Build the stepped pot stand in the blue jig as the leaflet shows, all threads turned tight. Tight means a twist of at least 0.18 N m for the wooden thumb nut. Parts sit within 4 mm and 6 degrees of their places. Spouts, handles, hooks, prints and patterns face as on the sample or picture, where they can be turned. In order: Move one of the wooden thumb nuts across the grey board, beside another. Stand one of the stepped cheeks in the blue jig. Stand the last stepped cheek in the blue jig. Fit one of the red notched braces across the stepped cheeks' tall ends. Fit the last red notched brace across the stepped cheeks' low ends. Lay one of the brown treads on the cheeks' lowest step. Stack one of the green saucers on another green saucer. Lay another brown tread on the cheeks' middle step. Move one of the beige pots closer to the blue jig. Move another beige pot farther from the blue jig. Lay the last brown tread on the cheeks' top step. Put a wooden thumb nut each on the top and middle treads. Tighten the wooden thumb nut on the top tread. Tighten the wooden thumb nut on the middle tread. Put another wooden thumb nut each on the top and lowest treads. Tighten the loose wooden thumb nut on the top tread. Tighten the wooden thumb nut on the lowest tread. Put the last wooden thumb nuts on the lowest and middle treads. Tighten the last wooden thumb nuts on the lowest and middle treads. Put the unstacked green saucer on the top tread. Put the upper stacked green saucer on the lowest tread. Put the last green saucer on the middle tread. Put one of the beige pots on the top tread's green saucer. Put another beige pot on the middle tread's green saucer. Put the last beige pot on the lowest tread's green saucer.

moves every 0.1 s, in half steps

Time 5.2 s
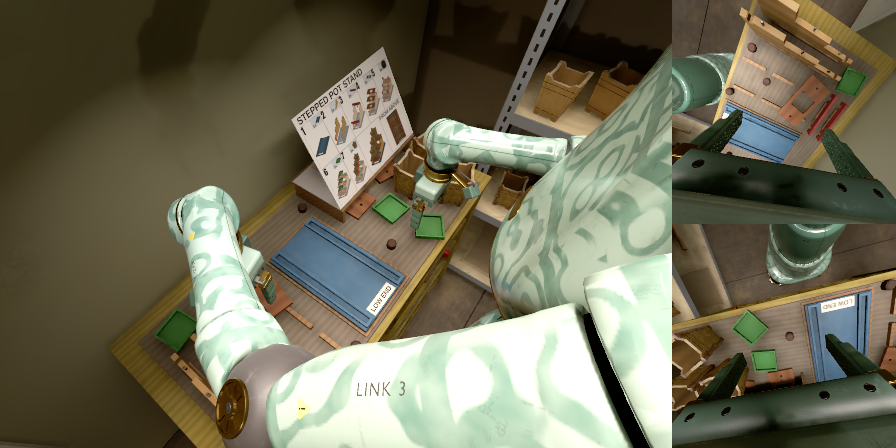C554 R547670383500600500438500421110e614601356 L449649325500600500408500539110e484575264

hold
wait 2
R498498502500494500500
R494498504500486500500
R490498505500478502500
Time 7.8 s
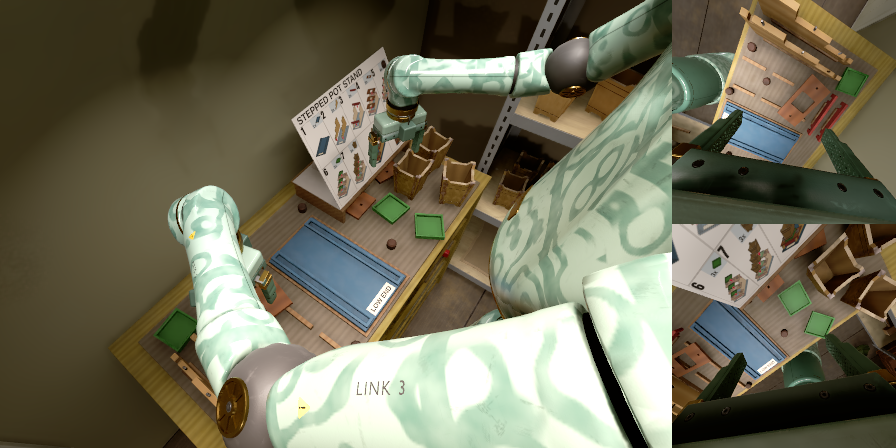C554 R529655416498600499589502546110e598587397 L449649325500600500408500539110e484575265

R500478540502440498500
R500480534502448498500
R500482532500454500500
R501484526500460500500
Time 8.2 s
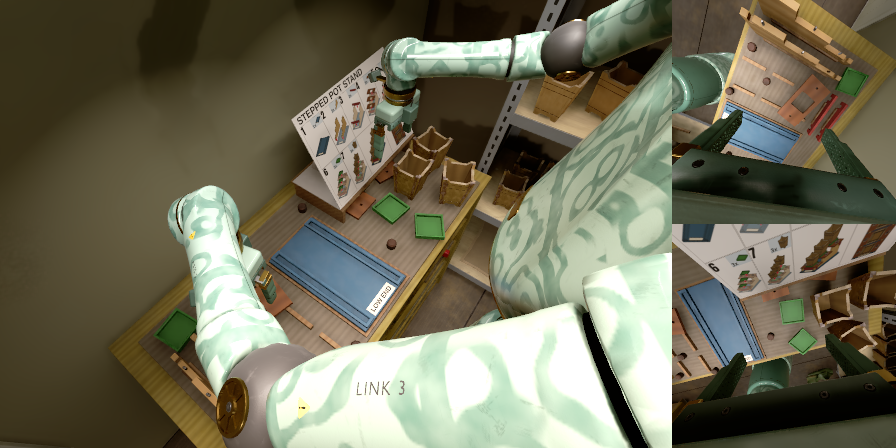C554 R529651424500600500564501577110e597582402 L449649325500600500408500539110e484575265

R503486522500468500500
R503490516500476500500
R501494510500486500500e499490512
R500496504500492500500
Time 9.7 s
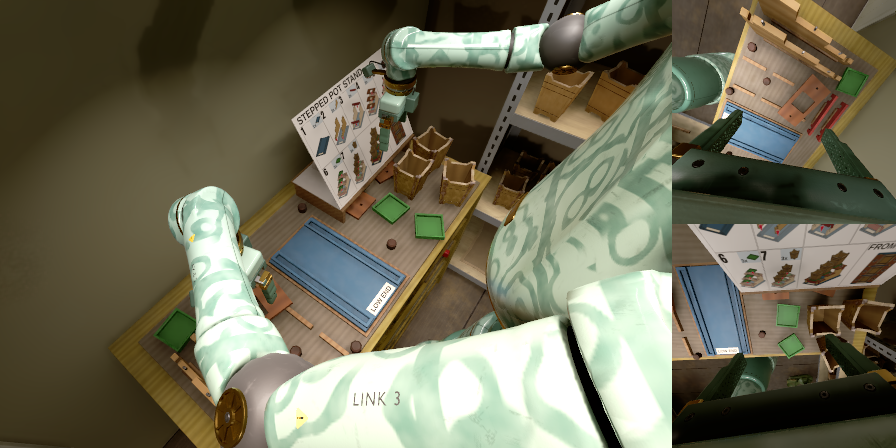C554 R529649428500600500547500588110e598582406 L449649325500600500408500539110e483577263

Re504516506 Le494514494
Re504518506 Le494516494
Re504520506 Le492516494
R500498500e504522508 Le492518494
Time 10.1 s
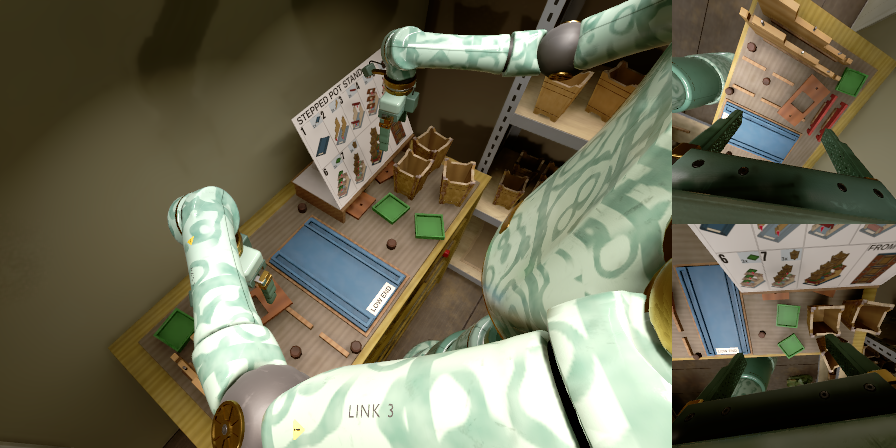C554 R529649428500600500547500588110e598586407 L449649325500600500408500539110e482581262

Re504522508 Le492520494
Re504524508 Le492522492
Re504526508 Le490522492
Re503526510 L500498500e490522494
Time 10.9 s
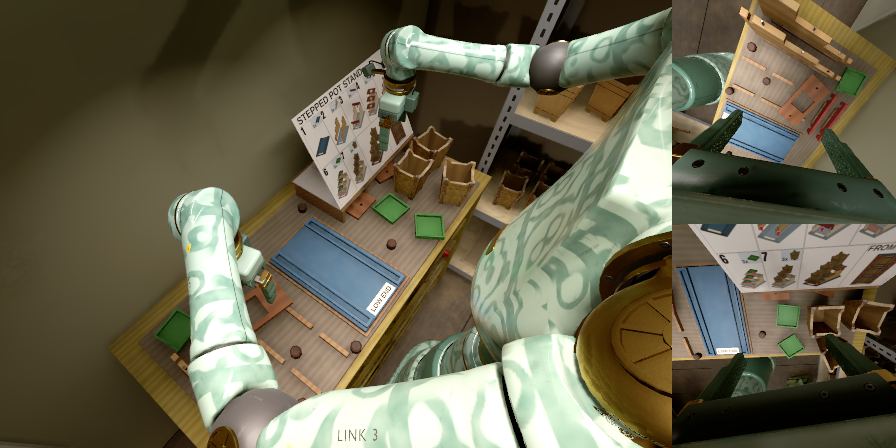C554 R529649428500600500547500588110e600597411 L449649325500600500408500539110e478590259

Re499528512 Le488524495
Re499526514 Le488524495
Re499526514 Le488524495
Re497524514 Le488524497
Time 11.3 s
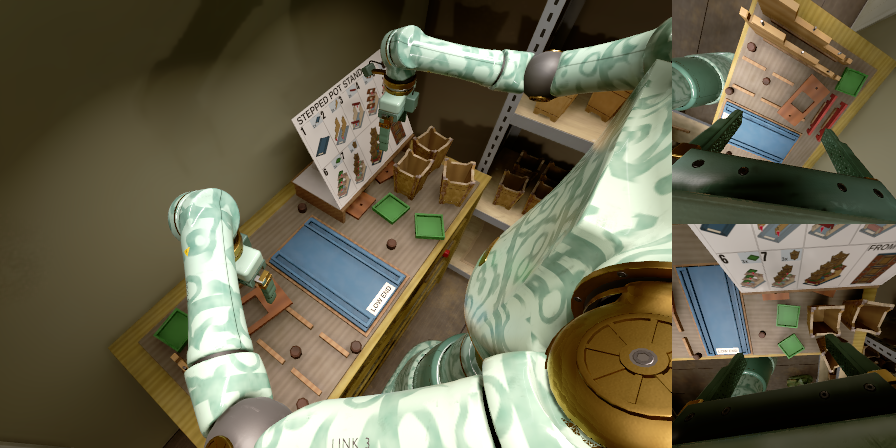C554 R529649428500600500547500588110e600603414 L449649325500600500408500539110e475595258

R500498500e497524514 Le488522497
Re497522516 Le488522497
Re497520516 L500500500e488522499
Re497520516 Le488520499
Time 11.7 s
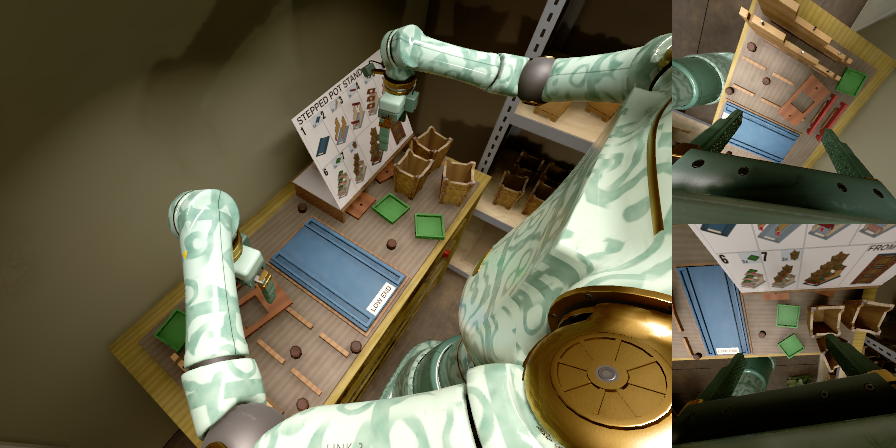C554 R529649428500600500547500588110e600608417 L449649325500600500408500539110e473600257

R500498500e497520516 Le488520499
Re497518518 Le488520499
Re497516518 L500498500e488520499
Re497516518 Le488518499
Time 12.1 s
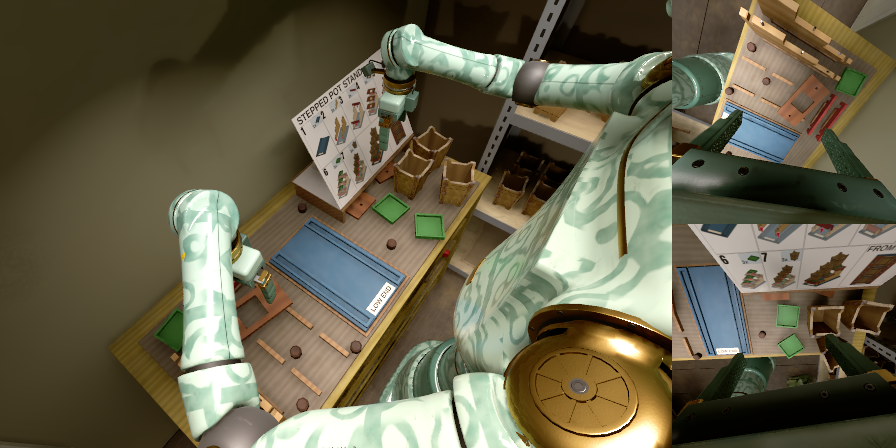C554 R529649428500600500547500588110e599612421 L449649325500600500408500539110e470605257

Re497514518 Le486518499
Re497514518 L500500500e486518499
Re497512518 Le486518501
Re495512518 Le486516501
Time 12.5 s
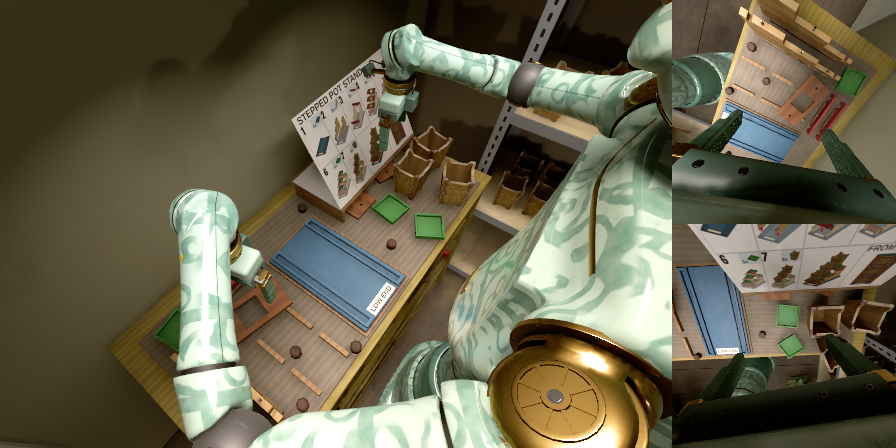C554 R529649428500600500547500588110e599615425 L449649325500600500408500539110e467608257

Re495510518 L500498500500500502500e486516499
Re495510518 Le486516501
Re495510518 Le488516501
Re495510516 L500500500e488514501
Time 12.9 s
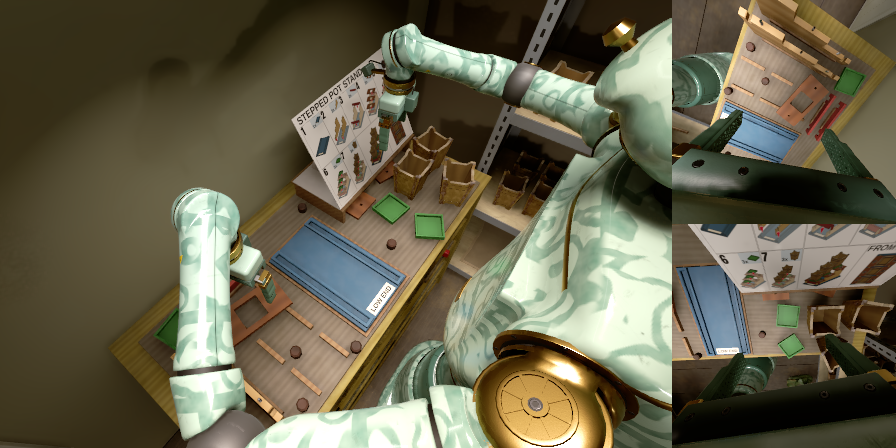C554 R529649428500600500547500588110e598617428 L449649325499600500408500539110e465612257

Re495508516 Le488512501
Re495508516 Le488514501
Re495508516 Le488514501
R500500500e495508514 Le488514501
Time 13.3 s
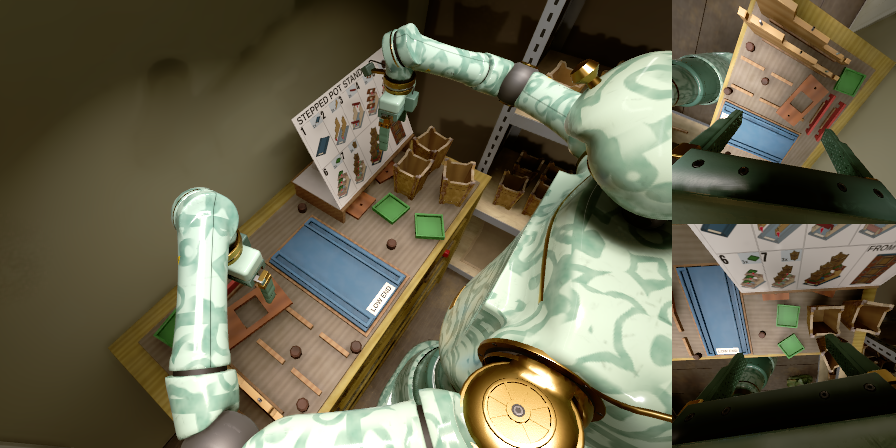C554 R529649428500600500547500588110e597619432 L449649325500600500408500539110e462615257

Re495508514 Le488512503
Re495508512 L500500500e490512503
Re495508512 Le490512501
Re495506510 Le492510502
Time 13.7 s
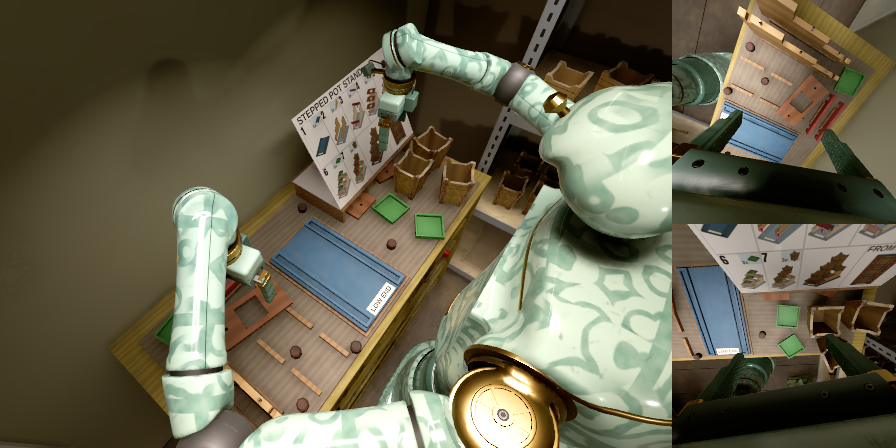C554 R529649428500600500547500588110e596621434 L449649325500600500408500539110e460617258

Re496506508 Le492508502
Re496504508 Le494508502
Re498506506 Le494508502
Re498504506 Le494506502
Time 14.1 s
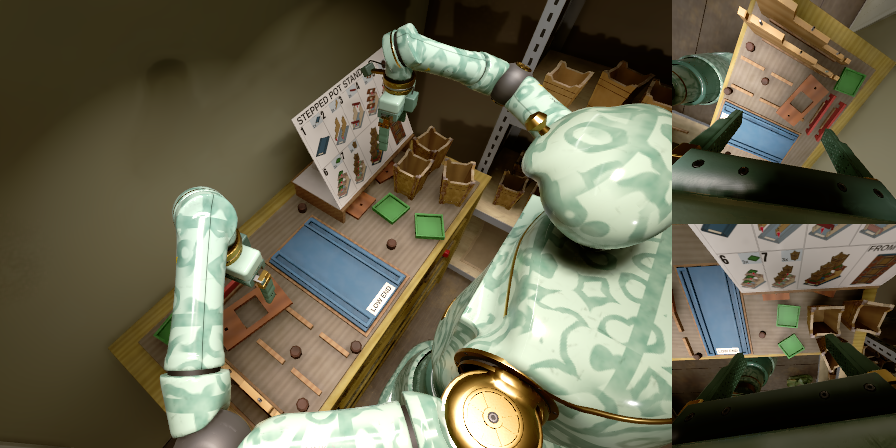C554 R529649428500600500547500588110e596622436 L449649325500600500408500539110e458619258

Re498504506 Le496506502
Re498506504 L500502498e496506502
R500500500e498504504 Le496506502
Re500504504
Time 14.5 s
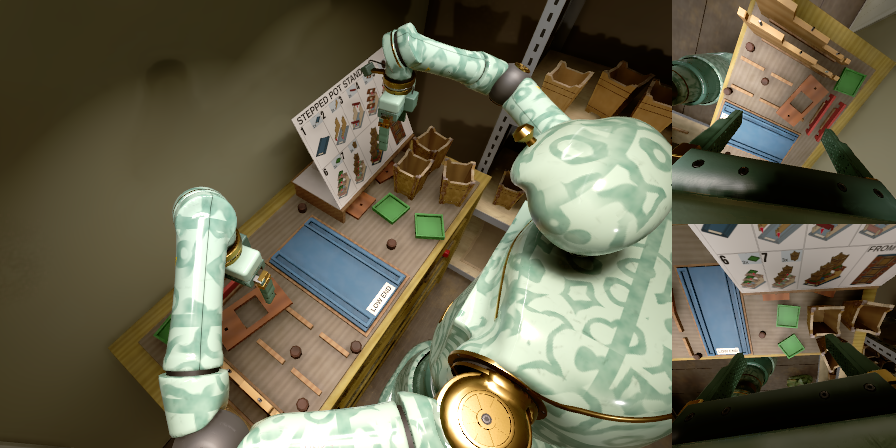C554 R529649428500600500547500588110e595623437 L449649325500600500408500539110e457620258

hold
Re498502502 Le498502502
hold
L500502500
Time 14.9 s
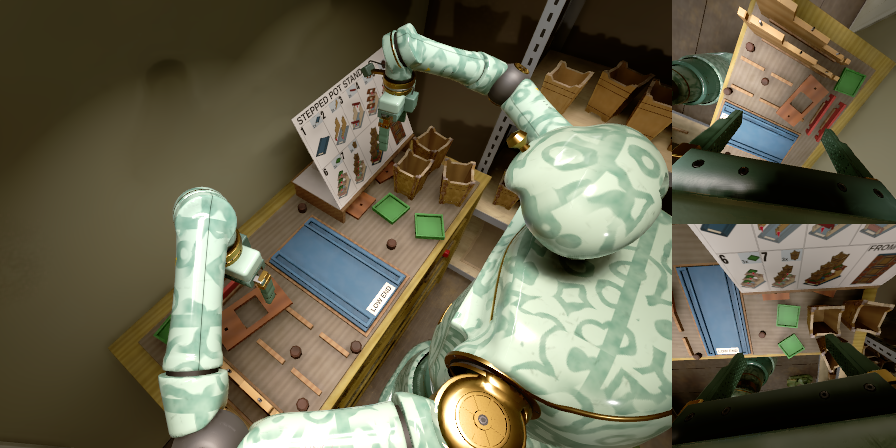C554 R529649428500600500547500588110e595623437 L449649325500600500408500539110e457621258

R500500500
hold
hold
hold
R500504500e502500502 L502506500e500498498
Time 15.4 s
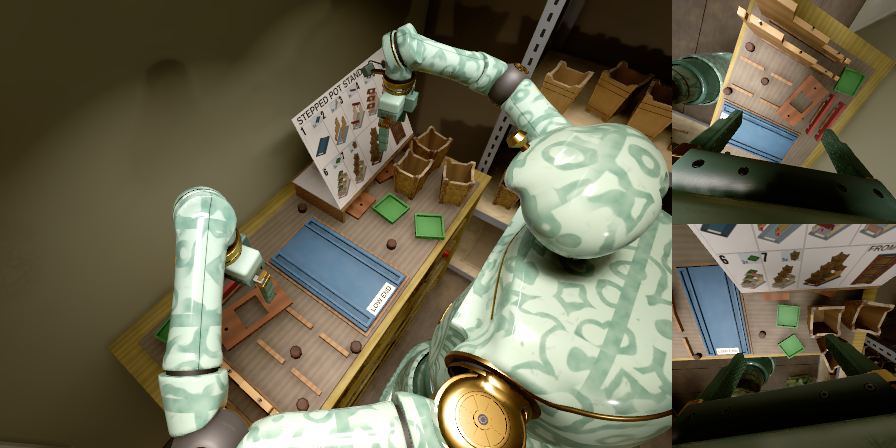C554 R529649428500600500547500588110e595623437 L449649325500600500408500539110e457621258

R500516500e504502504 L502516500e498494494
R500532500e506510506 L500530500e497500490
R500544500e506522508 L498544500500500498500e494512492
R500554500e505532510 L498554500e494526494
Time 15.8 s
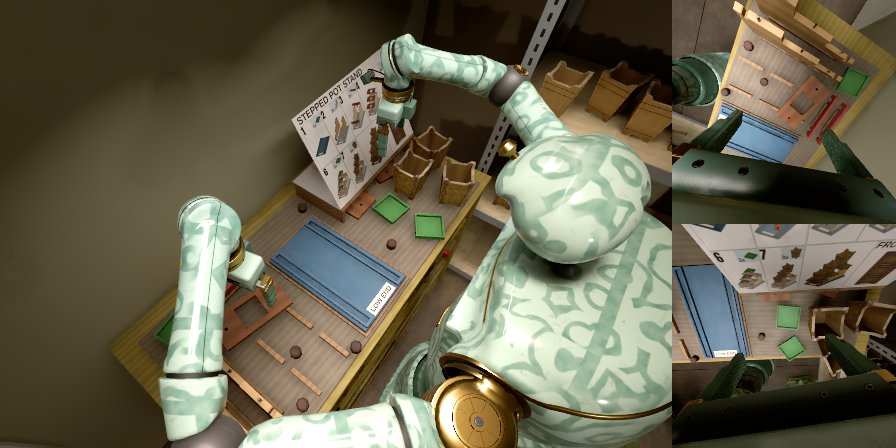C554 R529655428500600500547500588110e596626439 L449656326500600500408500539110e456622257

R500552500e501536510 L500550500e492530496
R500546500e499536510 L500546500500500500500e492532496
R502546500e499538510 L500546498e492534498
R500544500500500498500e497536510 L500544498e492536498
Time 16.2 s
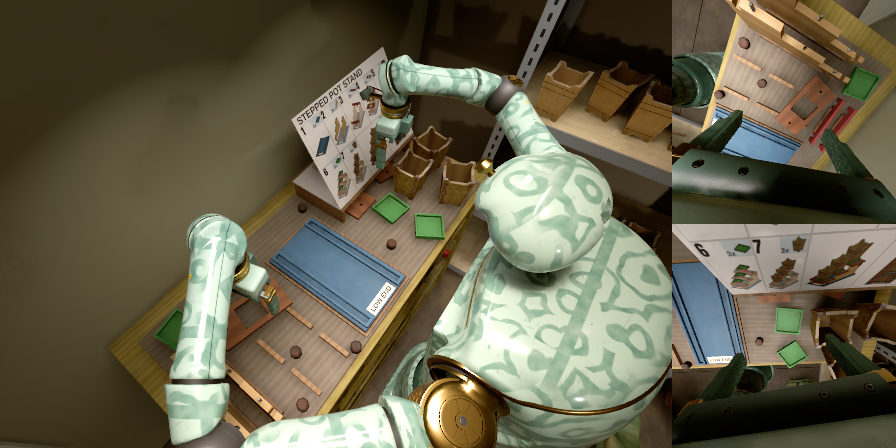C554 R529666428500600500547500588110e597634441 L449666326500600500408501539110e454628256

R500540500e497536510 L502540498e492536500
R500538500e499536510 L502540500e492534500
R502540498e501536510 L502540500e492534500
R502538498e501534510 L500536498e492532500
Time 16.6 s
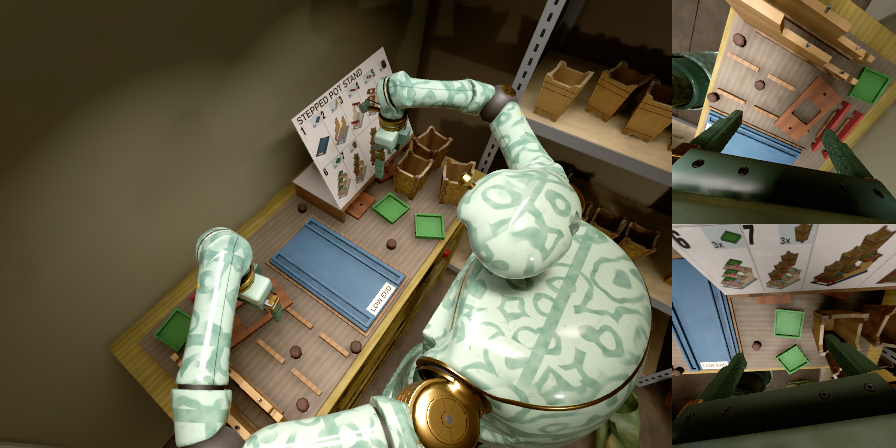C554 R529675428501600500547500588110e596641443 L449675326501600500408501539110e453636255

R502534498e501532510 L500534498e492530498
R502530498500500502500e501532510 L502532498e492528498
R502518498e502520508 L504518498e496520498
Le498506498
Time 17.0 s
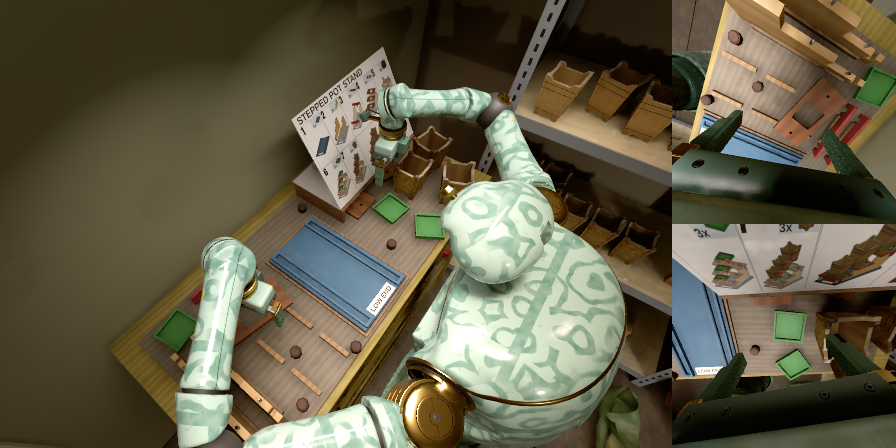C554 R529681428500600500547500588110e596647445 L449681325501600500408501539110e451642255

L502498498500500502500
R502498498
L500502500500500500500
L500502500
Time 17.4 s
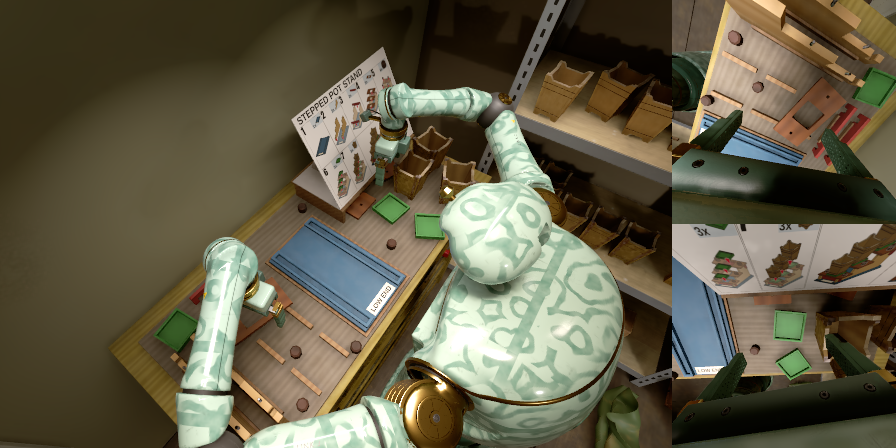C554 R529681428500600500547500588110e597647445 L449681325500600500408500539110e451641255

L502500502
L504502508
L505508524502500500460
L507520552506498498460
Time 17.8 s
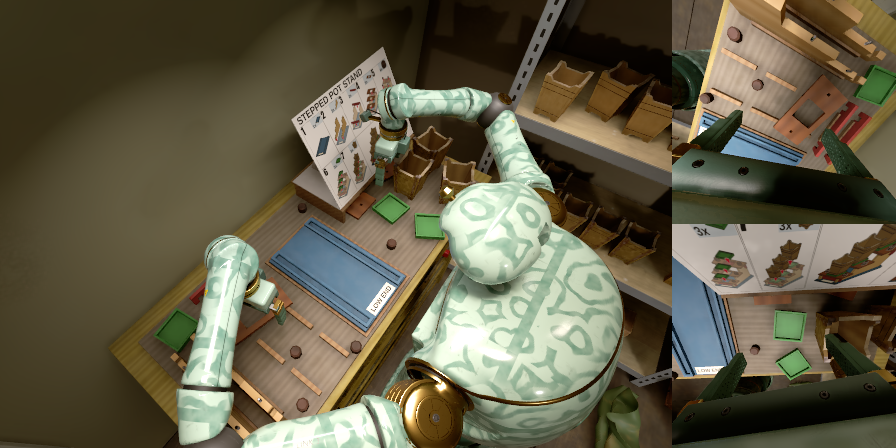C554 R529681428500600500547500588110e597647445 L450682328500600500408500539105e451642257

L512530579512494499460
L515536597516492497466
L517538607520492497500
L518538611524490497500
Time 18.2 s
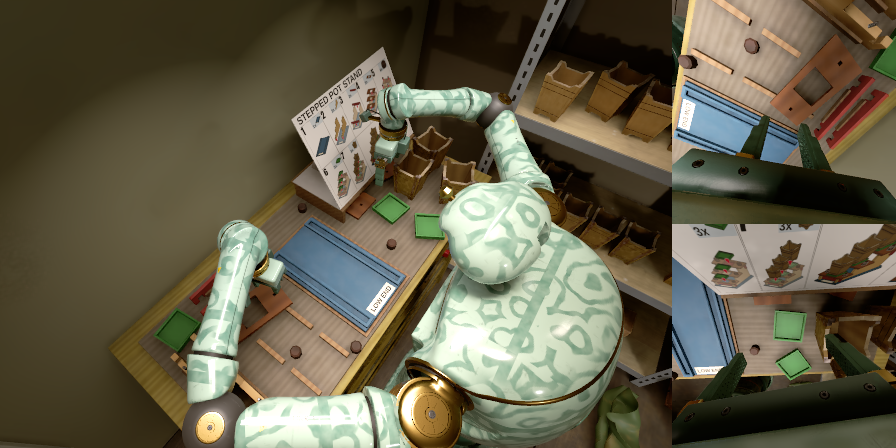C554 R529681428500600500547500588110e596647445 L452689347502599511406498534040e448647270

L518538611524490497500
L519536609524490495500
L519536609524492495500
L516536611522492495500
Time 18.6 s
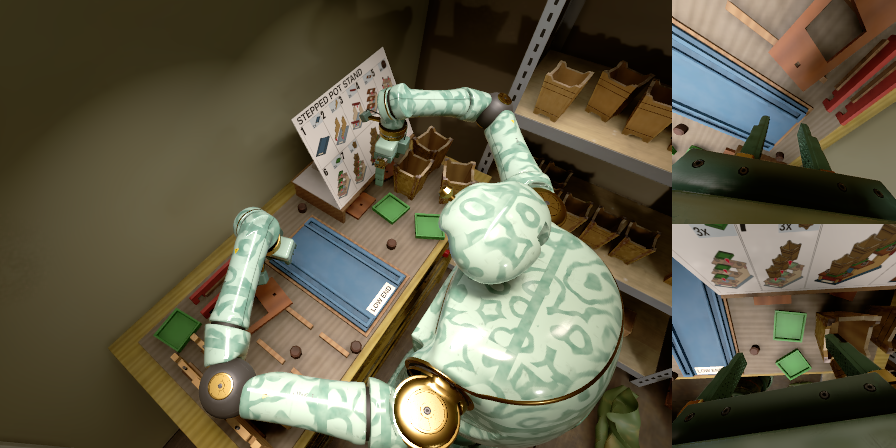C554 R529681428500600500547500588110e596647445 L456697370504596526404496527040e449655284

L516536611522490495500
L518538611524490493500
L518536611524490493500
L516536611524490493500
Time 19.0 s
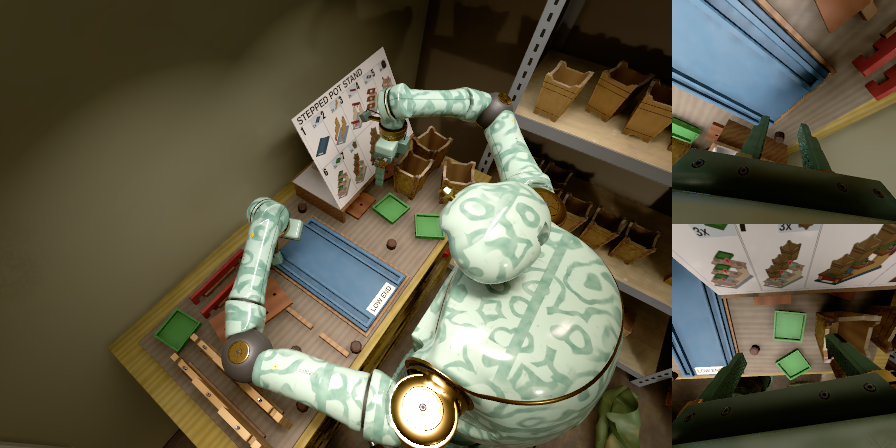C554 R529681428500600500547500588110e596647445 L459704391506592539402497521040e453664299

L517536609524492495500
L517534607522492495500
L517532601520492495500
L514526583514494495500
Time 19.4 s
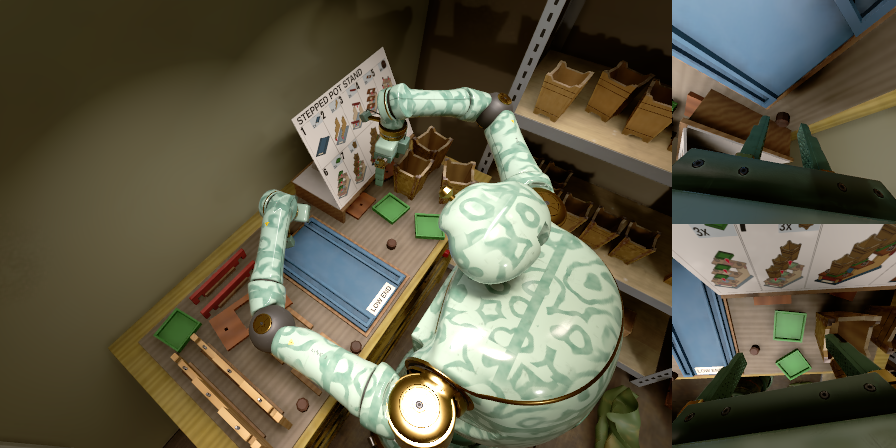C554 R529681428500600500547500588110e596647445 L462712416508584554401500514040e462672314

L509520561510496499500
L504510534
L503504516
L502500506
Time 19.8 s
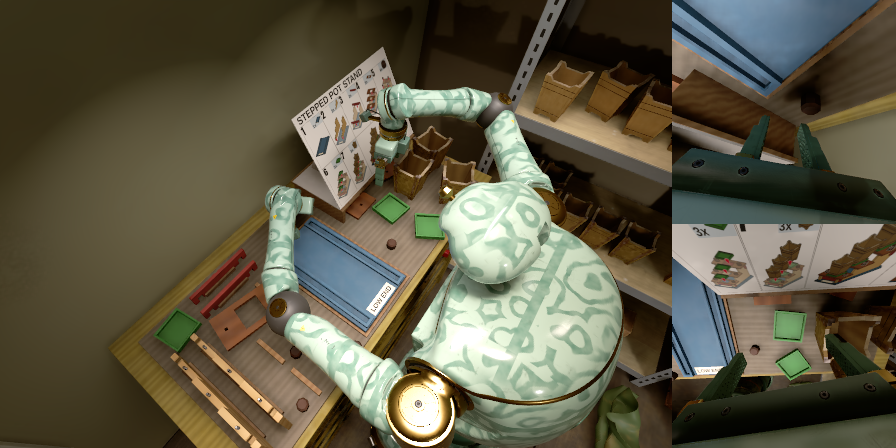C554 R529681428500600500547500588110e596647445 L464715425508581558401500513040e468674321

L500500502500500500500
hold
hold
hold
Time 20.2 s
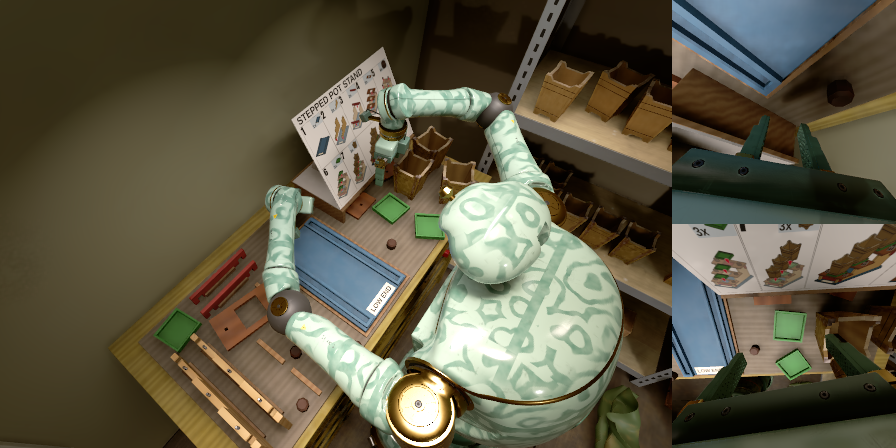C554 R529681428500600500547500588110e596647445 L464716425508581558401500513040e468674322

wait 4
L500498498
hold
hold
L496498496
L489498489500504500500
L471498477500514500500
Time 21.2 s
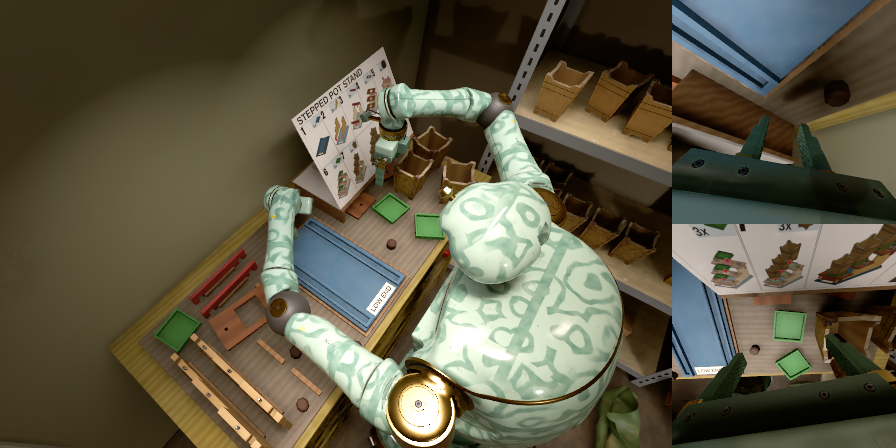C554 R529681428500600500547500588110e596647445 L462715424508581557401500514040e468674321

L456498464500522500500
L444498455500528500500
L440500453500530500500
L450498459500526498500
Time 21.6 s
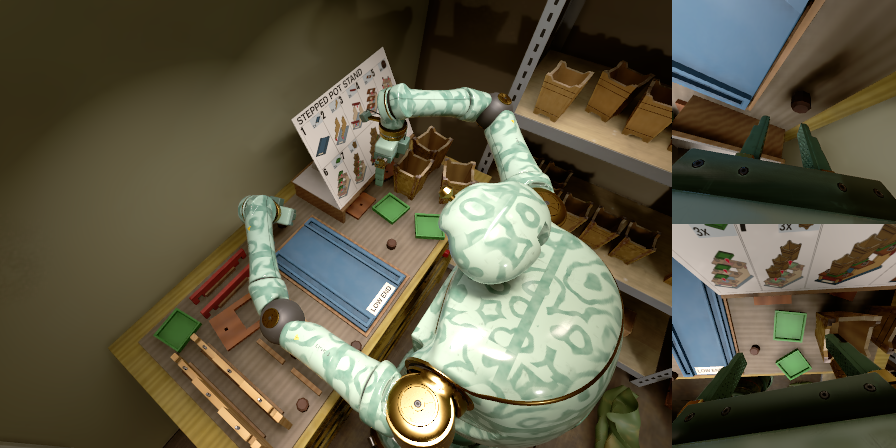C554 R529681428500600500547500588110e596647445 L451715416518581555405500532040e465674317

L462498468500518498500
L475498479
L487500489500502502500
hold
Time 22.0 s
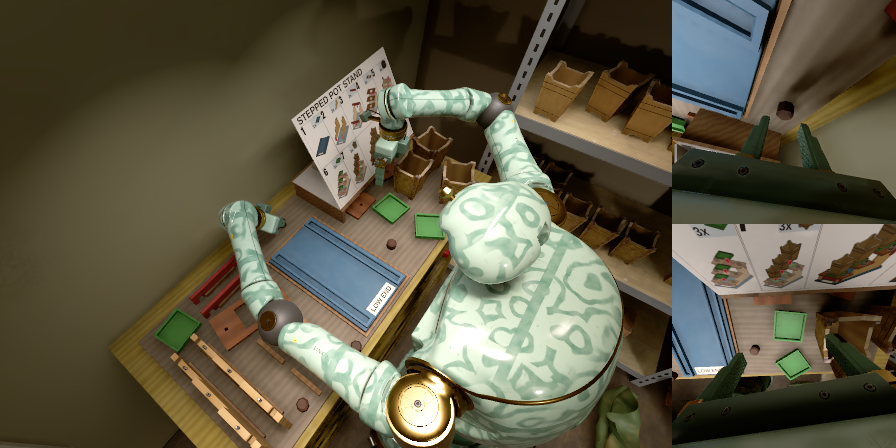C554 R529681428500600500547500588110e596647445 L445715411523581553408500540040e464674316

L500498498
L502498498500500500500
hold
hold
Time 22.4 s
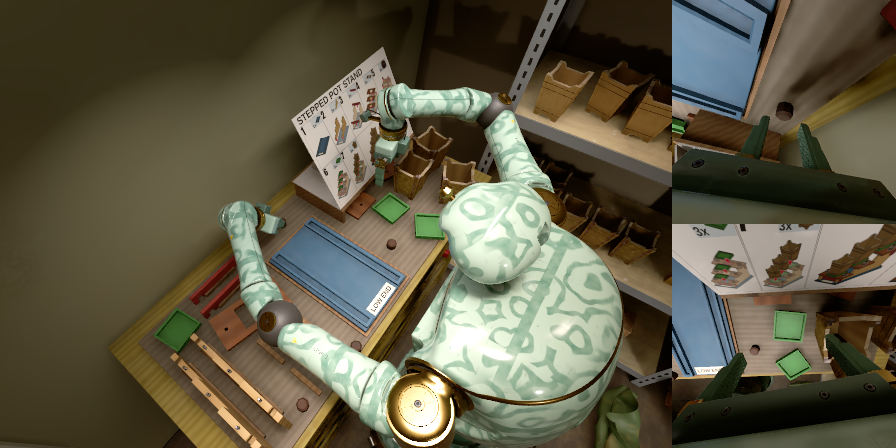C554 R529681428500600500547500588110e596647445 L445715411523581553408500540040e464674316

L502502504
L504510508
L507524516
L511536523
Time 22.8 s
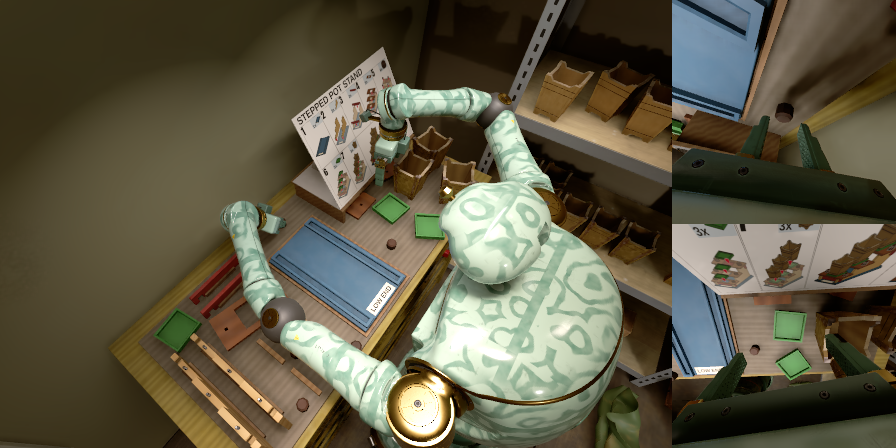C554 R529681428500600500547500588110e596647445 L446718413523581553408500540040e466674319

L513538525
L511532521
L507522514
L504512508
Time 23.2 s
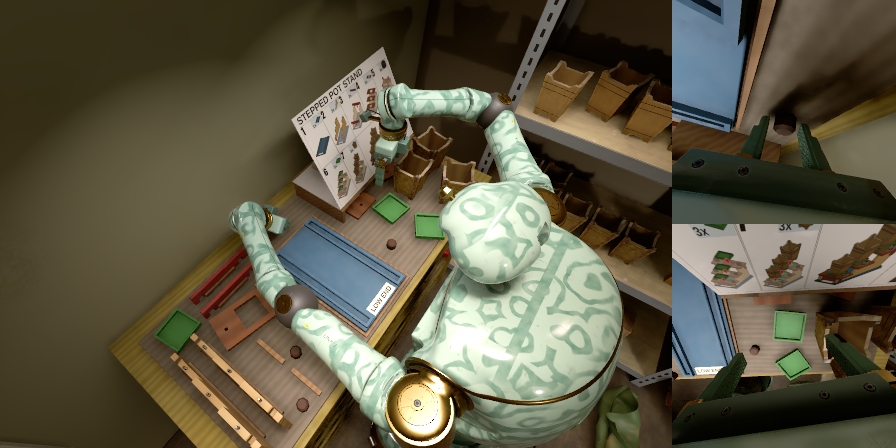C554 R529681428500600500547500588110e596647445 L448725417524581553408500540040e472675326

hold
hold
hold
L502498498500500500460
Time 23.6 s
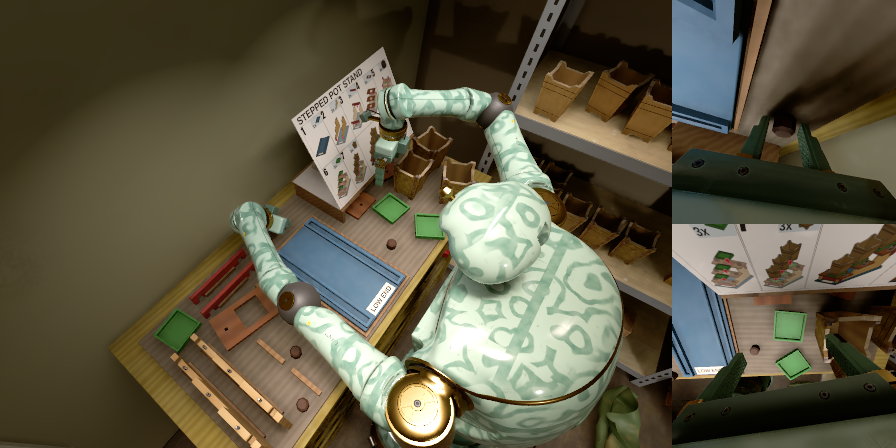C554 R529681428500600500547500588110e596647445 L448726418523581553408500540040e473674327

hold
hold
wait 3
L500490500
L502480500
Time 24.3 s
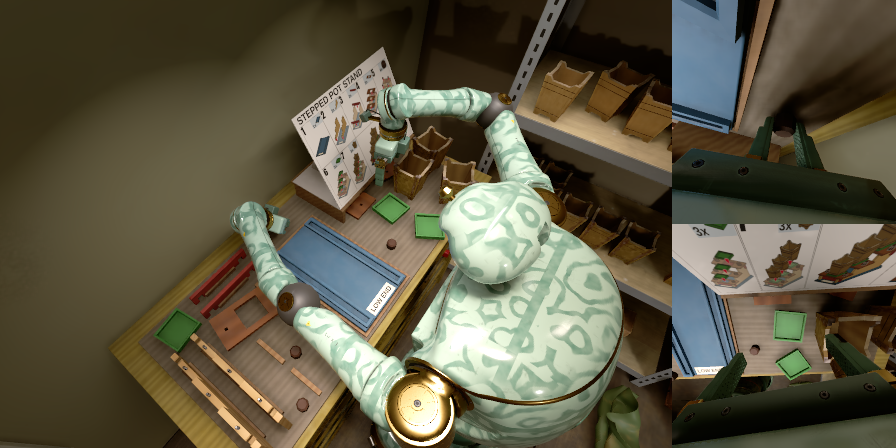C554 R529681428500600500547500588110e596647445 L448725417523581553408500540029e473674326

L514462495
L533450488500502500500e456500452
L563454475e451506437
L592466467500504500500e455512434
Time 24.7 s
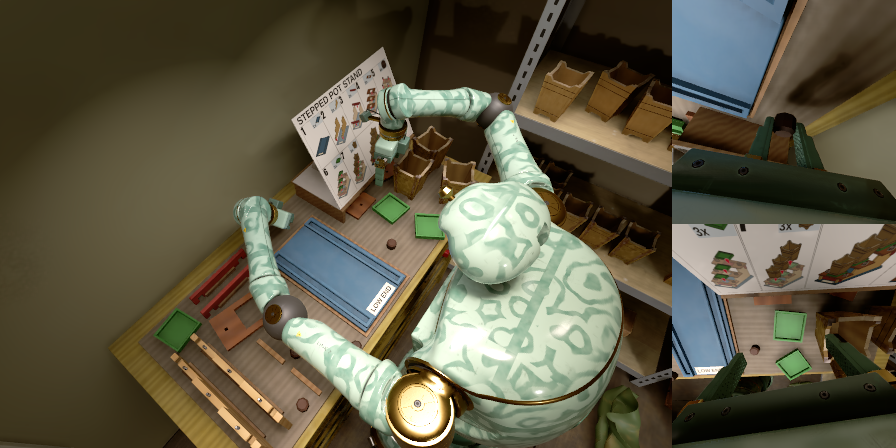C554 R529681428500600500547500588110e596647445 L455716415523582553409499540029e465675317

L606482461500504498500
L610494462500506498500
L612500462
L610502462498504498500
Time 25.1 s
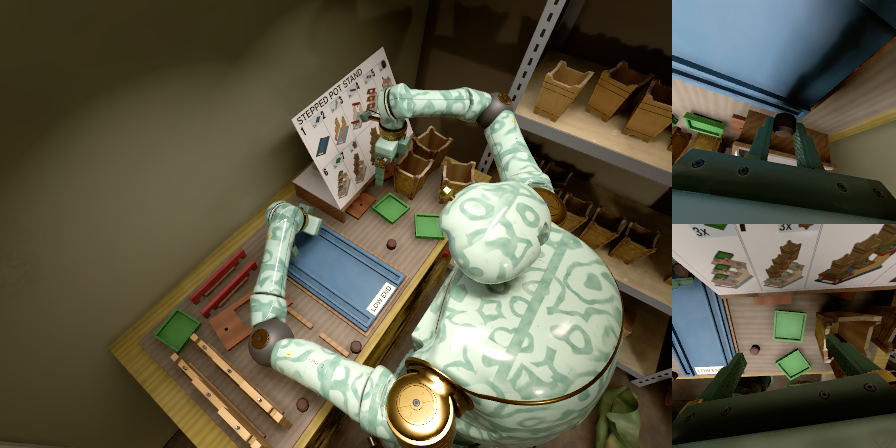C554 R529681428500600500547500588110e596647445 L477714407524581553410499543029e459678307

L610502462498506498500
L610502462
L610502464500504500500
L610502464500504500500
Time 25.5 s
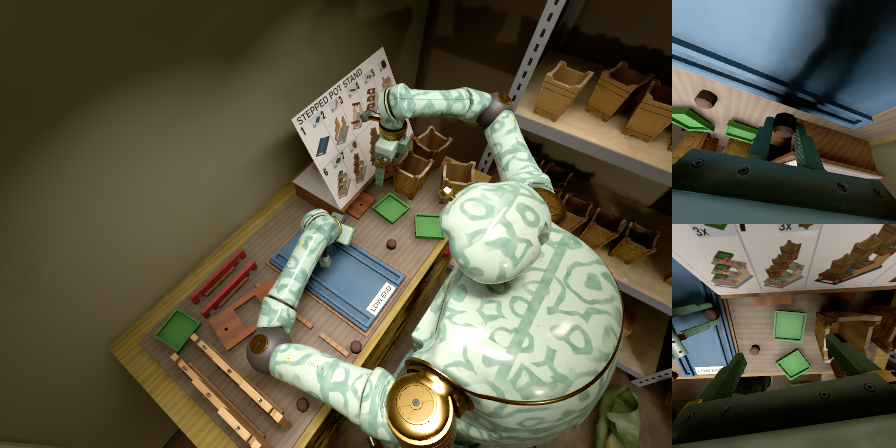C554 R529681428500600500547500588110e596647445 L500715400526582552411499545029e459680305

L610502462500506498500
L610502462
L608500463500504500500
L606502463500504500500
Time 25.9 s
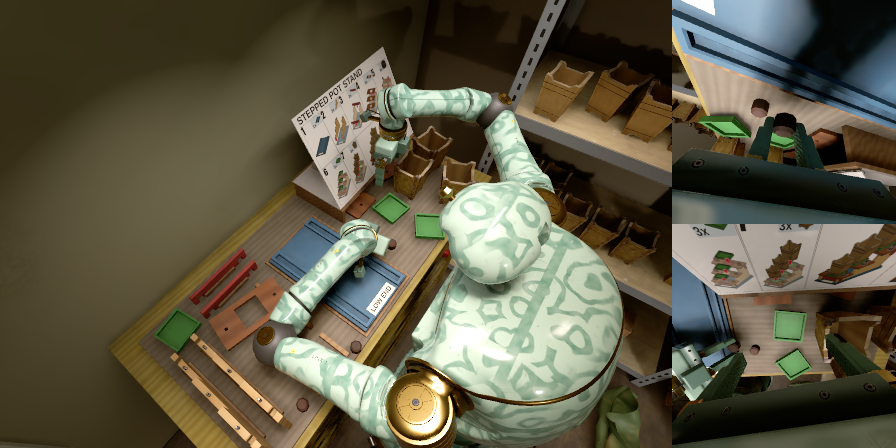C554 R529681428500600500547500588110e596647445 L523716392528581551412500548029e462681309

L606504463500504500500
L600508465500504500500
L580518472
L555528481
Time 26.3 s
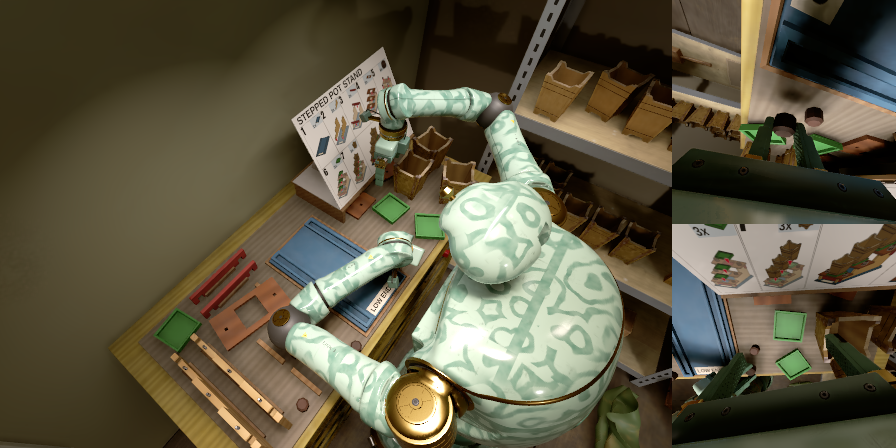C554 R529681428500600500547500588110e596647445 L542717385529582550413500550029e468683317

L527524489
L508514496
L502506498
hold
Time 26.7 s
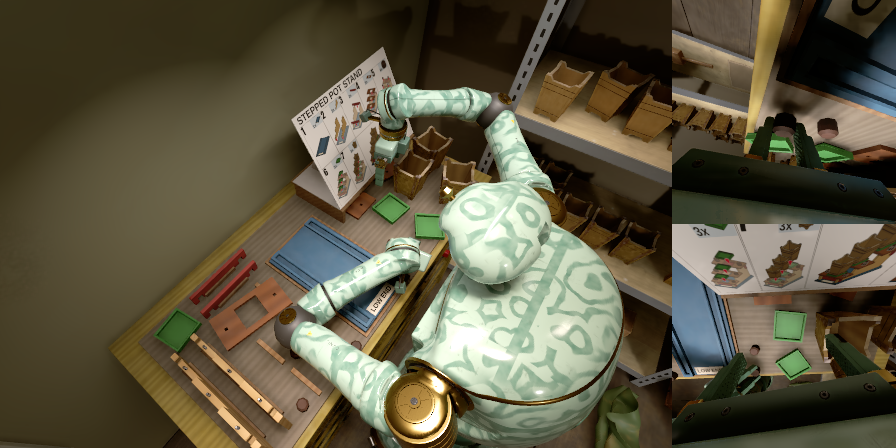C554 R529681428500600500547500588110e596647445 L547722384529582550413500550029e470686318

L500500500
L500500500
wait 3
L500500500
L500504500498502500500
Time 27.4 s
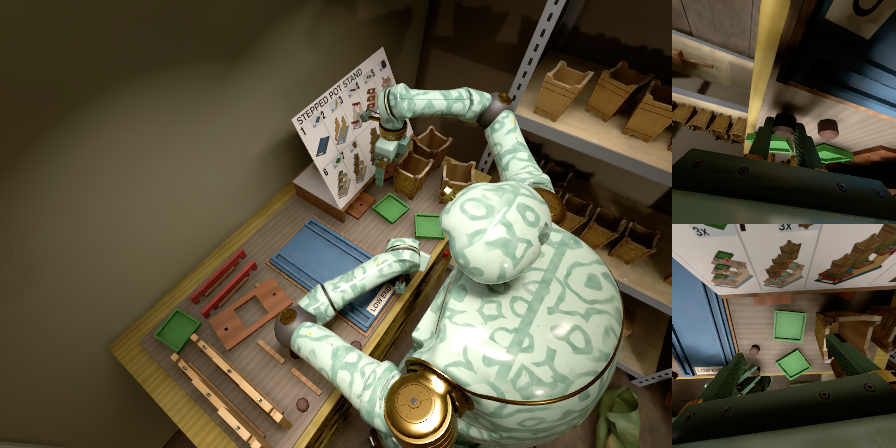C554 R529681428500600500547500588110e596647445 L546722384529582550413500550029e470686318

L502510498494502502500
L502514498492500502500
L502514500
L500512498498500500500
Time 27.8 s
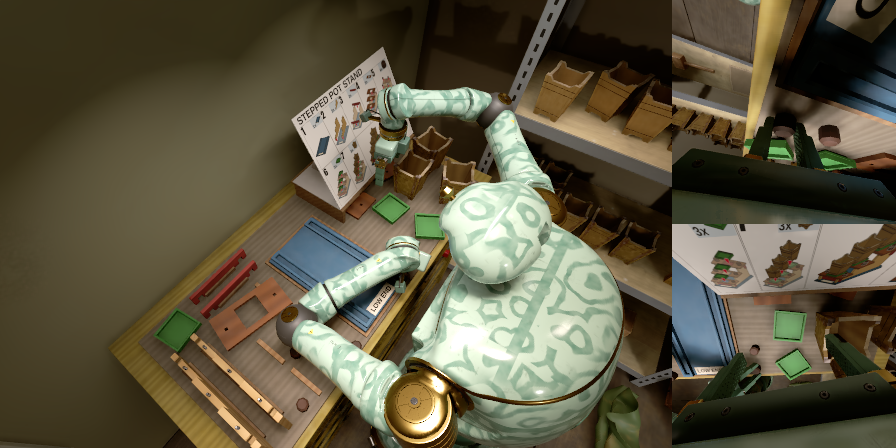C554 R529681428500600500547500588110e596647445 L547725384529584547414501550029e471686319

L500508498
L500504500
hold
L500502500
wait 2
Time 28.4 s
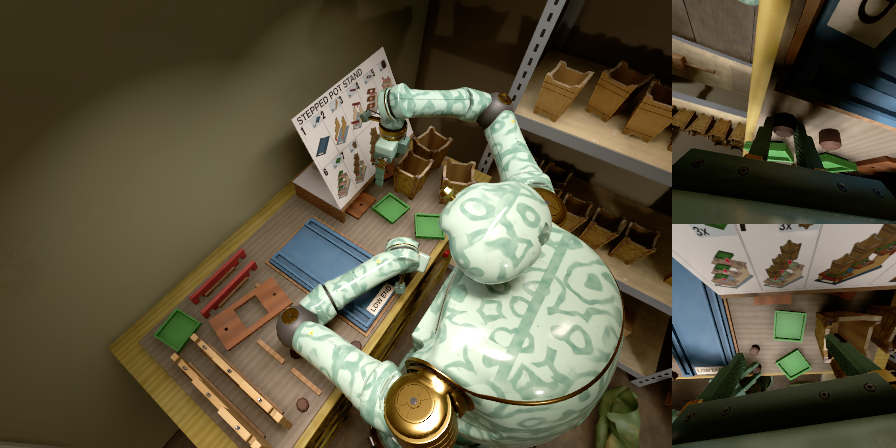C554 R529681428500600500547500588110e596647445 L547726384529584547414502551029e471687318

L500500500498500502516
hold
L500498500500500500500
hold
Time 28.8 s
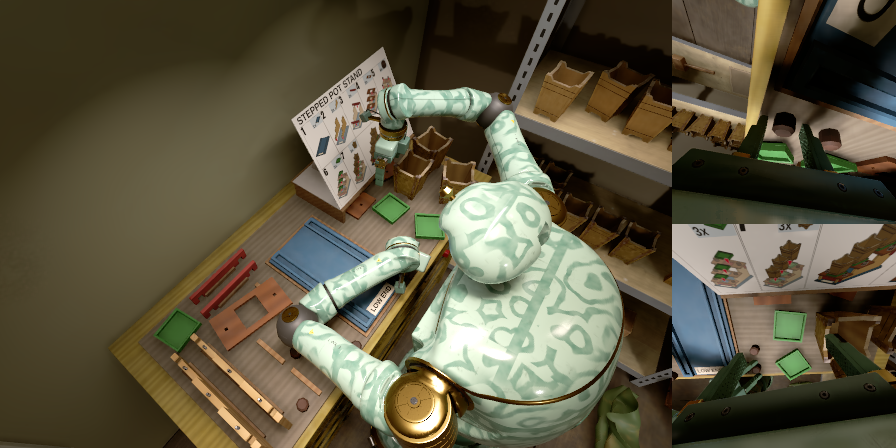C554 R529681428500600500547500588110e596647445 L547726384529584546414502551045e471687319

hold
hold
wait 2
L500486498
L498470496
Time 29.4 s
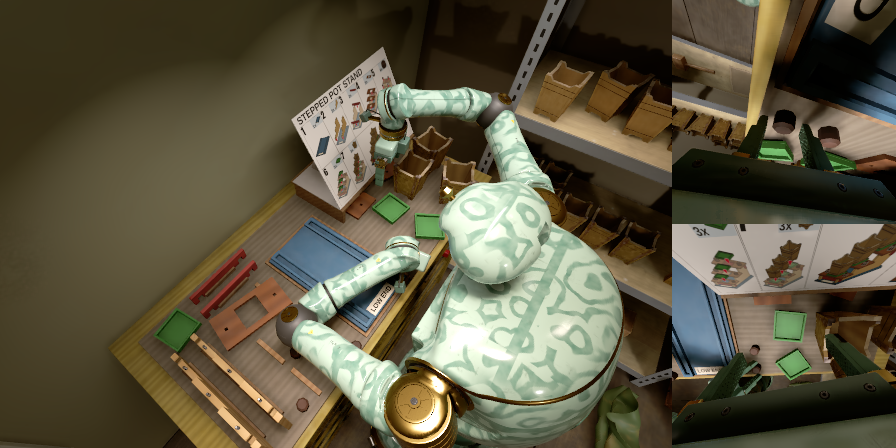C554 R529681428500600500547500588110e596647445 L547725384529584546414502551045e471686319

L487454487500502502500
L469444474500508506497
L444450453499518512500
L427460438499528520500e445452441
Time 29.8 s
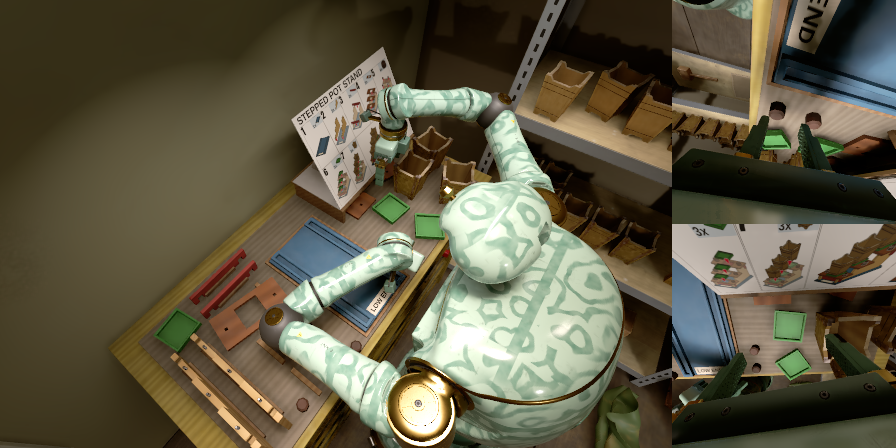C554 R529681428500600500547500588110e596647445 L538714376527586544419496558042e464677315

L417468430499534524500e446456429
L415472430497536524500
L416474428497538524500
L416472428497538522500
